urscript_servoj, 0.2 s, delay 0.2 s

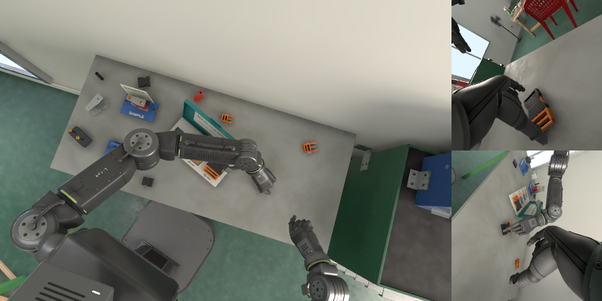R joints 77 99 -81 123 113 -40 -80, 434 -348 1022, 55 -9 -83, 16 99 0, 44, tips 13 1 105, 12 77 105, 5 37 62, -9 34 56, -19 34 49. L joints 69 -4 -84 59 95 -56 -67, 496 -186 881, 20 -9 -98, 44 90 0, 61, tips 13 11 103, 13 -89 104, 5 -37 63, -9 -34 56, -18 -33 50. Torso joints 734. Base. Camera 370 -91 1911, 14 7 -99, 56 -83 2
servoj([1.3404, 1.7316, -1.4223, 2.1435, 1.9668, -0.7067, -1.4002]) # right
rq_move(117) # right
set_thumb([0.013, 0.001, 0.105]) # right
set_index([0.012, 0.077, 0.105]) # right
set_middle([0.005, 0.037, 0.062]) # right
set_ring([-0.009, 0.034, 0.056]) # right
set_little([-0.019, 0.034, 0.049]) # right
servoj([1.2113, -0.0707, -1.4639, 1.0305, 1.6629, -0.9784, -1.1637]) # left
rq_move(62) # left
set_thumb([0.013, 0.011, 0.103]) # left
set_index([0.013, -0.089, 0.104]) # left
set_middle([0.005, -0.037, 0.063]) # left
set_ring([-0.009, -0.034, 0.056]) # left
set_little([-0.018, -0.033, 0.050]) # left
set_torso([0.734])
set_base([0.000, 0.000, 0.0000])

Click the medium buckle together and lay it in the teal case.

servoj([1.3392, 1.7315, -1.4234, 2.1459, 1.9646, -0.7040, -1.3985]) # right
set_middle([0.005, 0.036, 0.063]) # right
set_little([-0.018, 0.034, 0.048]) # right
servoj([1.1996, -0.0840, -1.4598, 0.9999, 1.6779, -0.9811, -1.2412]) # left
rq_move(61) # left
set_thumb([0.013, 0.010, 0.103]) # left
set_middle([0.006, -0.036, 0.063]) # left
set_ring([-0.009, -0.033, 0.056]) # left
set_little([-0.017, -0.033, 0.050]) # left
set_base([0.000, 0.000, -0.0002])
